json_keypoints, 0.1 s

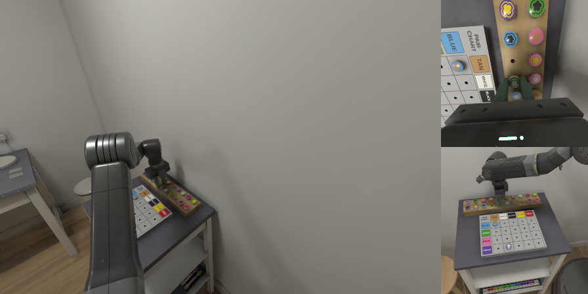R 610 -403 53, 0 0 -100, 1 -100 0, 25. Camera -107 -70 685, 58 -65 -49, -75 -67 0
{"arm": {"points": [610.0, -403.3, 173.3, 609.3, -380.7, 53.3, 609.7, -425.4, 53.2]}}

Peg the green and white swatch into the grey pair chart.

{"arm": {"points": [609.4, -384.4, 193.2, 608.7, -374.2, 73.2, 608.9, -394.2, 73.2]}}
